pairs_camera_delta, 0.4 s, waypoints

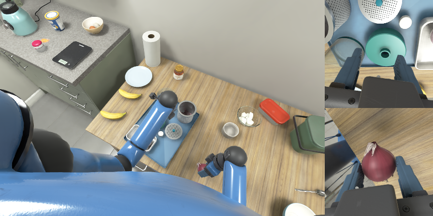R 205 294 756, -27 53 81, 72 -44 53, 56. L 14 42 847, -4 34 94, -79 57 -24, 57. Base. Camera 917, 0 -49 -87

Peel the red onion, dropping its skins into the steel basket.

R: position x=-8 y=-73 z=-16 rotation rx=+13.6 ry=-8.6 rz=+4.4 grip=-10 | L: position x=+28 y=-31 z=-3 rotation rx=-7.0 ry=+3.0 rz=-6.0 grip=-5 | base forward=+0 left=+0 turn_left=+0.0
